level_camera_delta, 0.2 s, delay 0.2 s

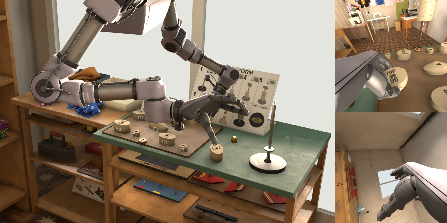R 177 495 1112, 62 32 -72, 69 -65 31, 96, tips 15 -12 123, 26 105 124, 5 106 125, -16 106 122, -40 102 103. L 163 802 1900, -42 90 13, 29 0 96, 50, tips 14 -14 124, 23 -79 125, 5 -80 125, -12 -42 56, -28 -39 52. Base. Camera 896, 1 38 93, 100 -2 0

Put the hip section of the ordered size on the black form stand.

R500500500500500500500i500500500r500500500 L540430470500469500486t503470493i499516497m500516496r500499500l500499499 B500500500
